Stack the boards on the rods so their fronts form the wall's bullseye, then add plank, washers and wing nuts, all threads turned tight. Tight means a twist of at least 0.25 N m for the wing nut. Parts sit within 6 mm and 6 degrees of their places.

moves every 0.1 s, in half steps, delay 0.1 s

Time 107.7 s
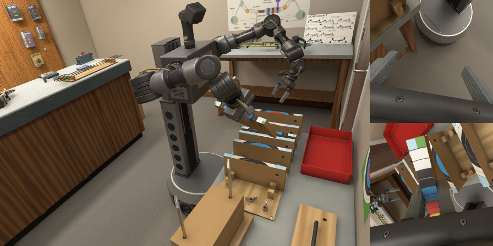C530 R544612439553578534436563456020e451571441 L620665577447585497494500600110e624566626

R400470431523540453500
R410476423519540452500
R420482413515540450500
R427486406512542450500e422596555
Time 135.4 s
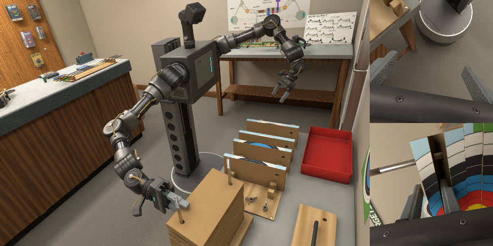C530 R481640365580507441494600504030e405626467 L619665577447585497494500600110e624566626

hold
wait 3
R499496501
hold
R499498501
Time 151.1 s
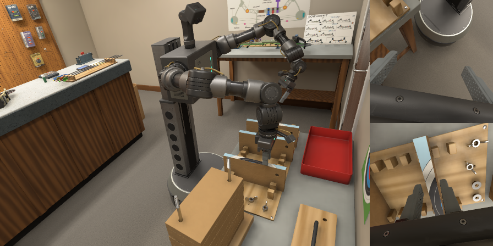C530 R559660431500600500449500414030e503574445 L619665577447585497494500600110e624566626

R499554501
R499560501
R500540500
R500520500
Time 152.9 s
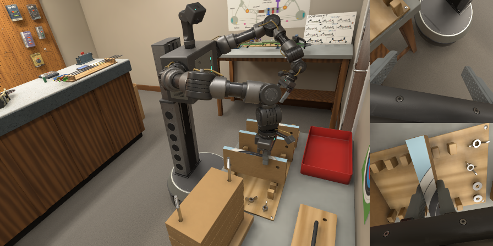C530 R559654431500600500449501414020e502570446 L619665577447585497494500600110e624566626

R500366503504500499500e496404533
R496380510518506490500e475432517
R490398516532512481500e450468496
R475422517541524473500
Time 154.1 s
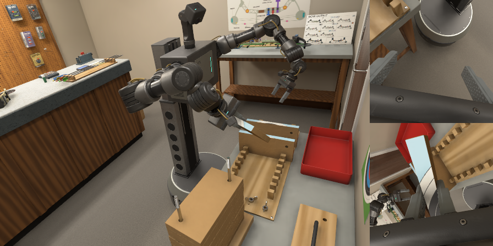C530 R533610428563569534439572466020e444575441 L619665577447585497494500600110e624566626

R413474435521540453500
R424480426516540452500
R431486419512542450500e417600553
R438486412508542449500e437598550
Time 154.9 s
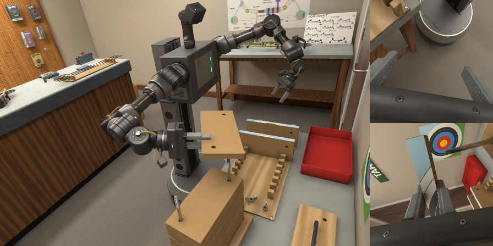C530 R501602392599505488495600500020e408616460 L619665577447585497494500600110e624566626

R422498382498554490500e496528513
R425506391500554497500
R435516406500552500500
R452526431500544500500
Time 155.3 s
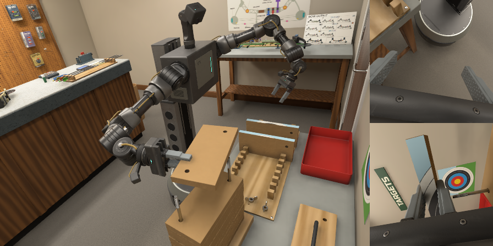C530 R487604372590500457500600500020e408620462 L619665577447585497494500600110e624566626

R473528459500530500500
R488518483500516500500
R497506494
hold
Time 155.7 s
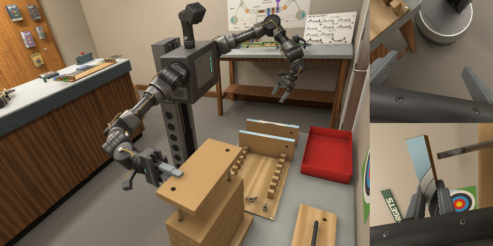C530 R482608364580500441500600500020e407624465 L619665577447585497494500600110e624566626

hold
hold
R501498501
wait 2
R500506503500500497500
R500514503
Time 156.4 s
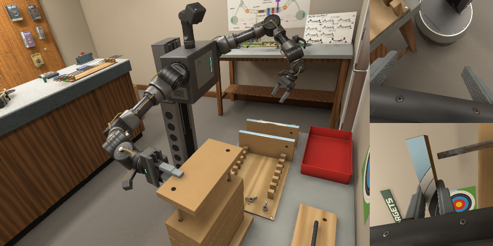C530 R482608365581501441500600500020e407624465 L619665577447585497494500600110e624566626

R501522501e504518504
R501524501499498499500e506516503
R501536501e504520507
R499550501500500500500e503522508
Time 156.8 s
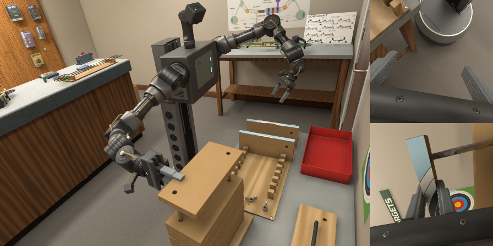C530 R482612365581500441500600500020e407627465 L619665577447585497494500600110e624566626

R499566501504502504500e500518508
R500570500507500510500e500510506
R500560500506500508500
R500542500503500506510
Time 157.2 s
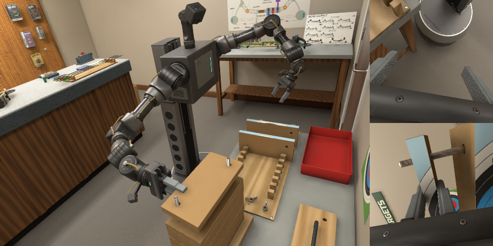C530 R482626365581505441496600503020e408630467 L619665577447585497494500600110e624566626

R499522501
R500508503
hold
hold
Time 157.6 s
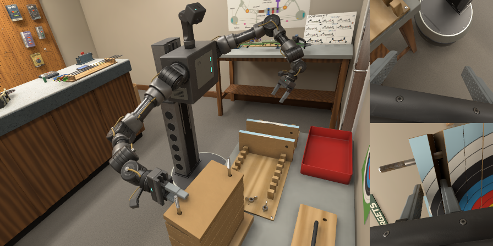C530 R482631365580507441494600504030e408631467 L619665577447585497494500600110e624566626

R500498500
hold
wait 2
R480496514
R464496532
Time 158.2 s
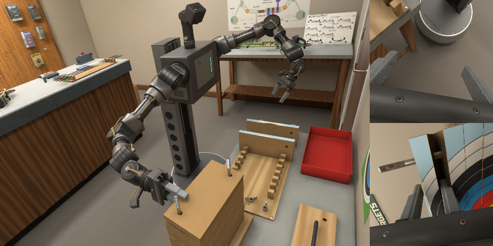C530 R481630365581507441495600504030e407631468 L620665577447585497494500600110e624566626

R457496553501498501500
R471494573499496504500
R511496595497490511500e464512551
R554502611496482521500e472504540
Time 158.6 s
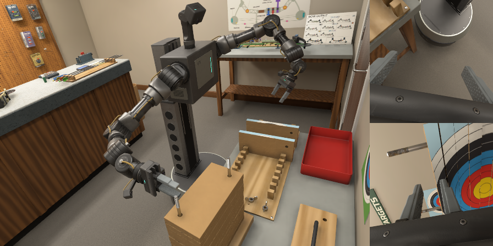C530 R476630379582509443491600503030e399633478 L619665577447585497494500600110e624566626

R585506616493474530500e480482514
R595510612492470537500e486464495
R600512609492468540500e495452473
R600512606492468540500e507448459
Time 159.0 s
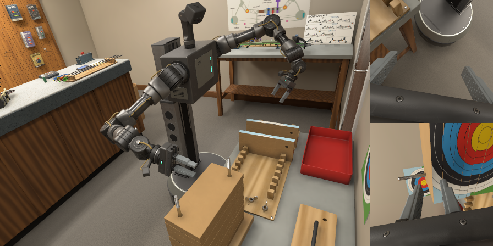C530 R494631401587526458468595494030e396628479 L619665577447585497494500600110e624566626

R600514606493466538500e518438445
R600512603493466538500e529430433
R600514601492468540500e546426422
R600514601492468540500e567416411
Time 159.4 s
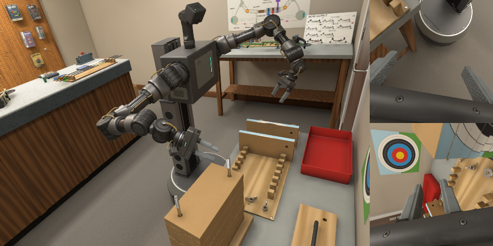C530 R514634422584548475447582480030e402615466 L619665577447585497494500600110e624566626

R600514598492468540500e586402406
R600514598493468538500
R600516598492468540500
R597514592493468538500
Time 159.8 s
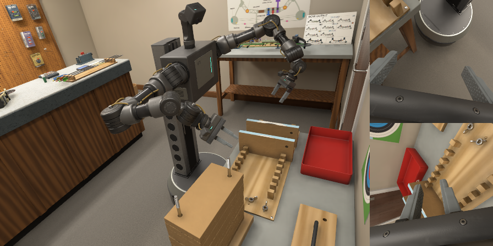C530 R532636439574566487434567465030e416600451 L619665577447585497494500600110e624566626

R599514593492468540500e680380441
R599514593492468540500e696382465
R597514592491468538500e705394490
R597518592492470537500e704414514
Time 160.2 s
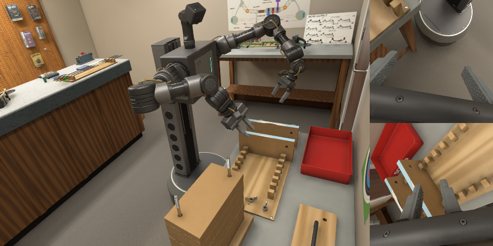C530 R552640457555584498429546447030e451576439 L619665577447585497494500600110e624566626

R599518591492468537500e708430538
R597520589492468540500e702442560
R597520589492468540500e696460580
R597522589492470537500e688474599
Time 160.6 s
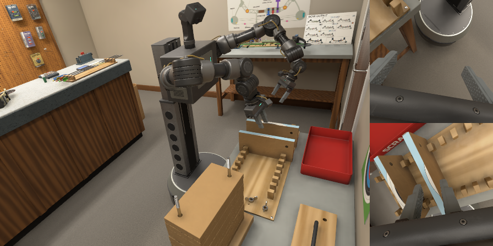C530 R574644477527596502434520428030e502560450 L619665577447585497494500600110e624566626

R599526588492470537500e677488617
R596530582492472534500
R592538578495478526500
R580546567496486516500
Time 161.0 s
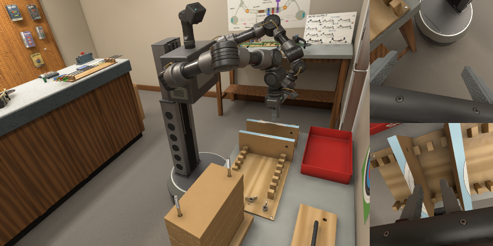C530 R593650494503600501446503416030e535560474 L620665577447585497494500600110e624566626

R553552543
R526550519499498501500
R506532503
hold
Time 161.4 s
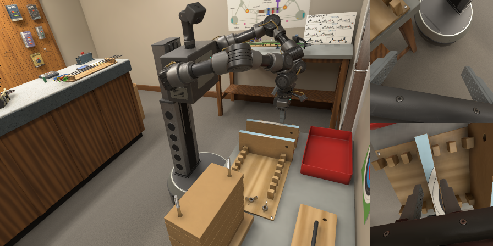C530 R600659500500600500449500414030e544567483 L620665577447585497494500600110e624566626

hold
hold
hold
R501500499
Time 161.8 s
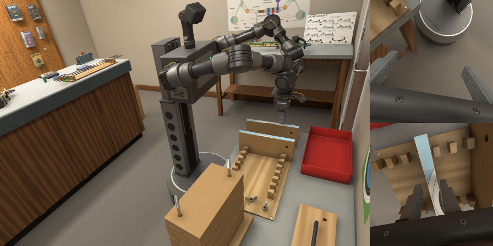C530 R600660500500600500449500414030e545568483 L619665577447585497494500600110e624566626

R501506499
R501530499
R500552497
R500554497
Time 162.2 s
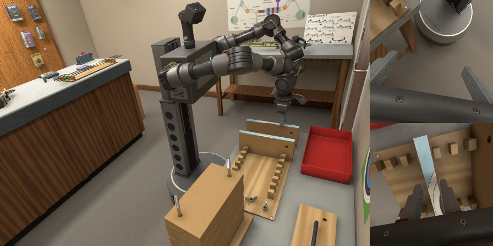C530 R601664500500600500449500414030e545569483 L619665577447585497494500600110e624566626

R500540497
R500520500
hold
hold
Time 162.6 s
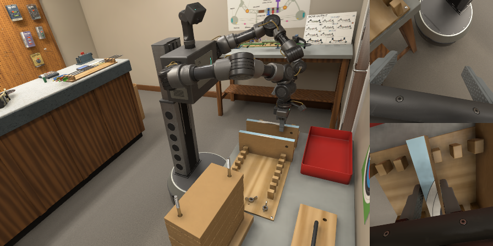C530 R601671500500600500449500414030e547575482 L619665577447585497494500600110e624566626

R500500500500500500470
R500500500
hold
hold
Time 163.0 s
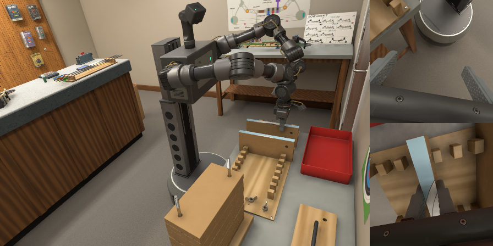C530 R601671500500600500449500414020e547575482 L619665577447585497494500600110e624566626

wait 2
R500470500
R500438500
R500400500
R499382501e480420514
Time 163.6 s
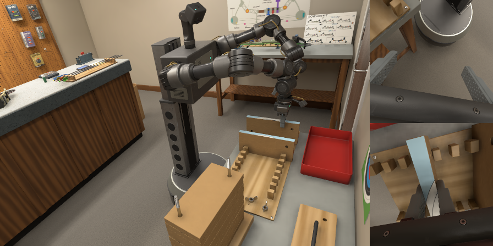C530 R601660499500600500449500414020e545568482 L620665577447585497494500600110e624566626

R499368501e478412520
R496368499504500499500e469418512
R479382488515508490500e437436458
R457404469529518481500e400462399
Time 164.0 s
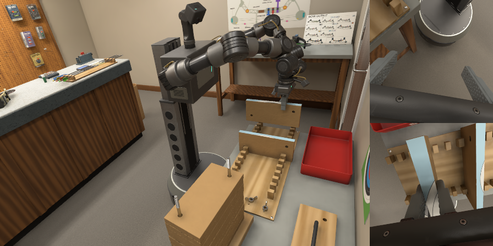C530 R600637500502600502449502414020e541555485 L620665577447585497494500600110e624566626

R430430449536528477500
R411446433538534473500
R403458428532534473500
R401462426527532476500
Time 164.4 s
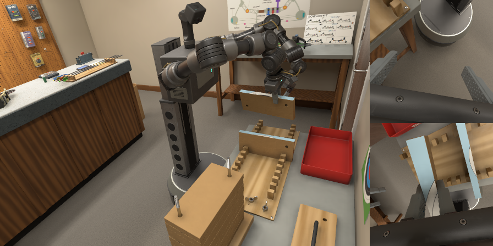C530 R584622487525594524435534433020e506554454 L619665577447585497494500600110e624566626

R404464426522530477500
R404466423522530477500e325546441
R403468419521530476500
R403468416518528476500
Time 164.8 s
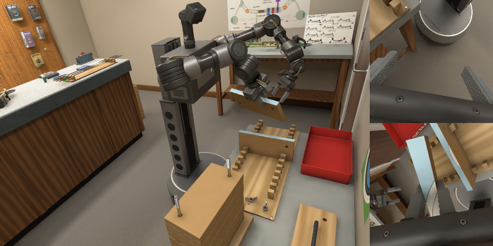C530 R564616472546584529430554453020e471564441 L620665577447585497494500600110e624566626

R404468415517528474500
R406470414515530473500
R408474411514530472500
R413476406511530472500
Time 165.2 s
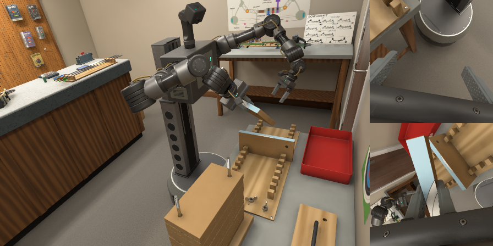C530 R547610457564572527434569472020e446575440 L619665577447585497494500600110e624566626

R417480399510530470500
R418484395508530469500
R422486391507530467500e414574545
R424486389507530467500e430570546
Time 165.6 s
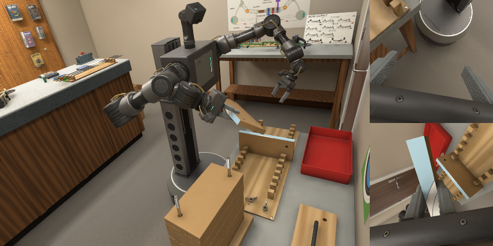C530 R528606433584553514448585491020e419595450 L619665577447585497494500600110e624566626

R426488386504532467500e443564542
R425492385502532469500e452556540
R425492382500532466500e459552539
R424490381500532466500e468546536
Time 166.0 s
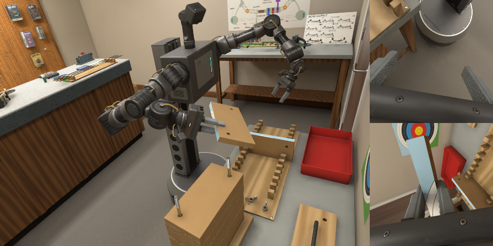C530 R513604410595532495468595501020e409607458 L619665577447585497494500600110e624566626

R424490384497532466500e478544529
R422490385495532468500e485536521
R422492385493534470500e492534517
R422494385491538475500e499532510
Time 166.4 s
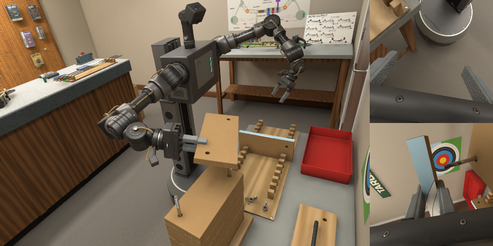C530 R497603387596510474490599503020e405614462 L619665577447585497494500600110e624566626

R424502386493544482500
R431512399496546487500
R451522430497540494500
R474528461500528497500
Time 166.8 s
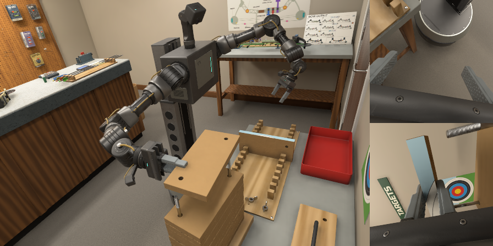C530 R483606367584500446500600500020e405619464 L619665577447585497494500600110e624566626

R491518486499514499500
hold
hold
hold
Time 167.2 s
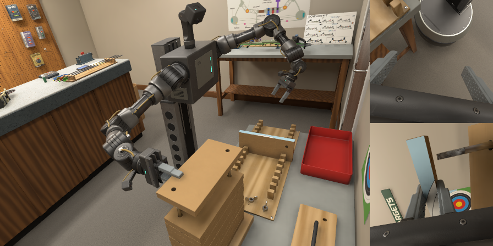C530 R481608365581500441500600500020e405621465 L619665577447585497494500600110e624566626

hold
hold
hold
R501496501
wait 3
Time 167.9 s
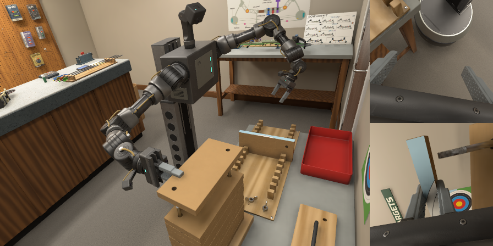C530 R482608365581500441500600500020e405621465 L619665577447585497494500600110e624566626

R500508500501502499500
R500518500
R499526501e504520504
R499532501
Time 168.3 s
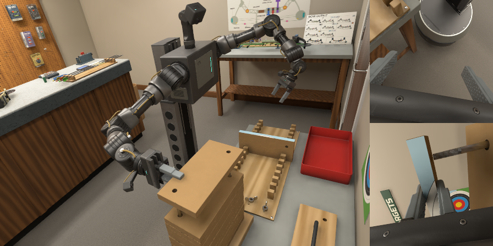C530 R482611365580500441500600500020e405623466 L619665577447585497494500600110e624566626

R500546500501500501500
R501560501506500506500
R501558501506500508500
R499546501506500508510
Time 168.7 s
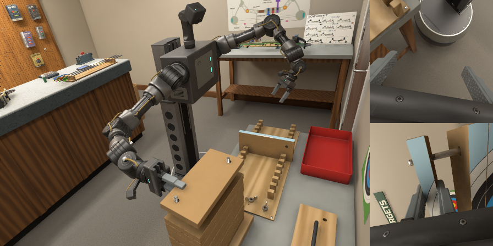C530 R482622365580504441497600503020e405625467 L619665577447585497494500600110e624566626

R500526500
hold
hold
hold
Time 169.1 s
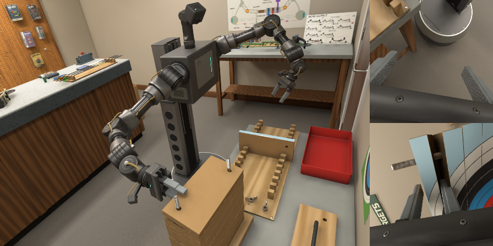C530 R482626365580507441494600504030e405625467 L619665577447585497494500600110e624566626

hold
R483496514
R464494529
R447494546499498501500e465514544
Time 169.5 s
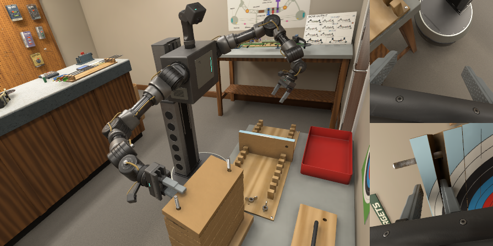C530 R479625367580507441494600504030e402625469 L620665577447585497494500600110e624566626

R450494560499496504500
R480498587497490511500
R518504610496482521500
R557508617493472533500e469476529
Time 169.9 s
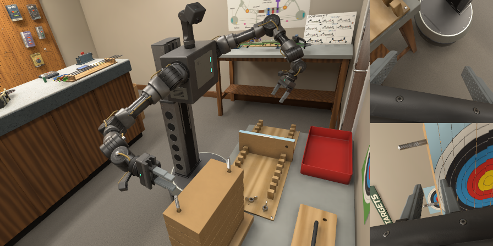C530 R474625383583512445487599502030e394626480 L619665577447585497494500600110e624566626

R579514614492466540500
R595516603492464543500
R600520601492464543500e508442460
R602520596492464543500e523442445
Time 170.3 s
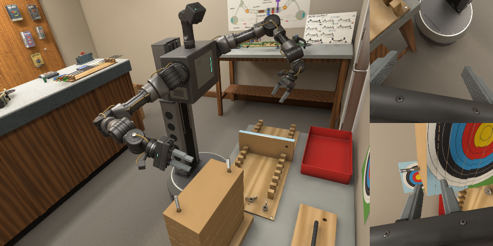C530 R492628404587534464460591490030e392617478 L619665577447585497494500600110e624566626

R599518594492464543500e537440433 L500500500
R604518591492464543500e556436420
R604520588492464543500e575436411
R604520585492466543500e595432405
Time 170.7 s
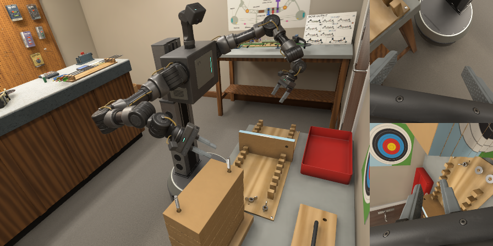C530 R509631420582554480442578476030e398608467 L619665577447585497494500600110e624566626

R603522584491466544500
R603522581491466544500
R604522579491464541500
R601522576492466540500e672426436
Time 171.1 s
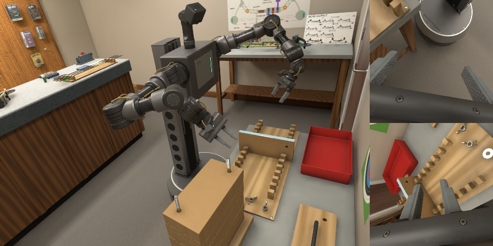C530 R530636437565576493430556456030e421594448 L619665577447585497494500600110e624566626

R601524576492466543500
R601522574491466544500
R603526575491464544500
R603528575492466543500e711430524
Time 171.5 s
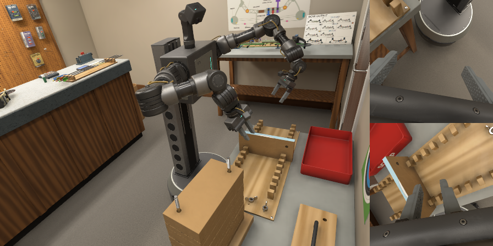C530 R553641453537593502431529434030e469577438 L619665577447585497494500600110e624566626

R603528572491466541500e707420554
R598530565491468538500e699434577
R596536565492468537500e691454597
R591546561493476530500e668488597
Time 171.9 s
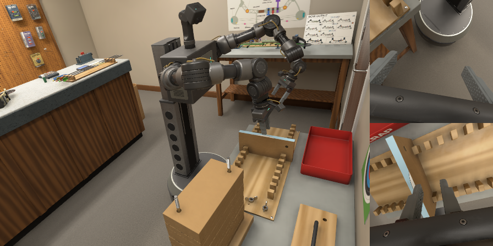C530 R573648467509600502443507418030e509564451 L619665577447585497494500600110e624566626

R583552550495484520500e631516583
R551554530497492509500e578530549
R523548514
R503530503
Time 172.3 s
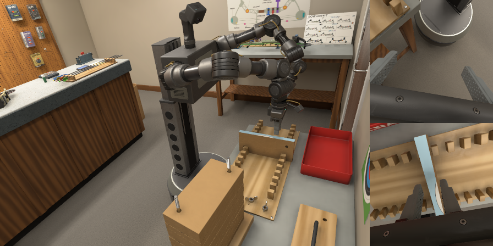C530 R585657474499600500449500414030e527567463 L620665577447585497494500600110e624566626

R500512500
hold
hold
hold
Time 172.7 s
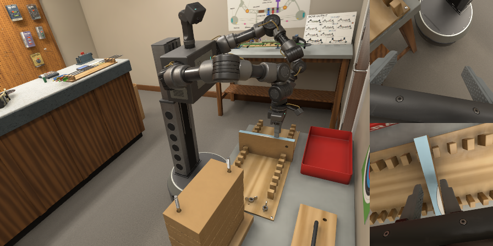C530 R585660474500600500449500414030e529569463 L619665577447585497494500600110e624566626

hold
hold
R499500499
hold
R499502499
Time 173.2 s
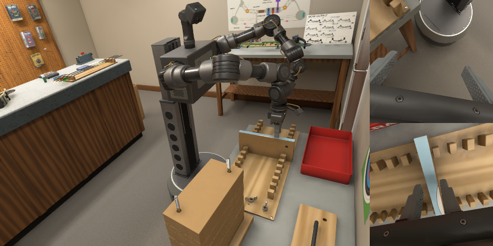C530 R585660474500600500449500414030e528569463 L619665577447585497494500600110e624566626

hold
R499500499
hold
R500514500
R500542500
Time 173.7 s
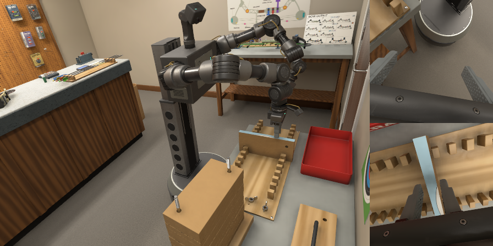C530 R585660474500600500449500414030e528570462 L619665577447585497494500600110e624566626

R500558500
R499550499
R500530500
R500512500
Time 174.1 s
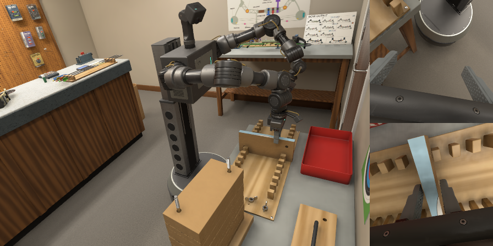C530 R585669474500600500449500414030e530575462 L619665577447585497494500600110e624566626

R500502500
hold
R500500500500500500470
hold
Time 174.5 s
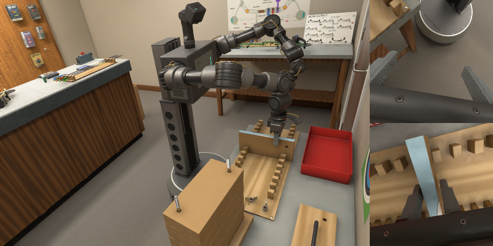C530 R585671474500600500449500414030e530576462 L619665577447585497494500600110e624566626

hold
hold
hold
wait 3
R500470500
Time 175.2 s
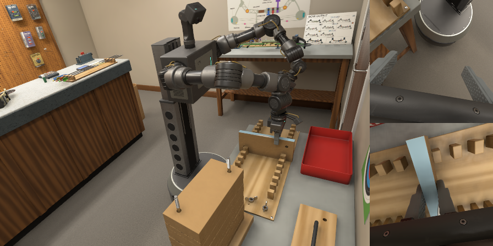C530 R585671474500600500449500414020e530576462 L619665577447585497494500600110e624566626

R500438500
R500400500
R499380501
R500364503e480410523
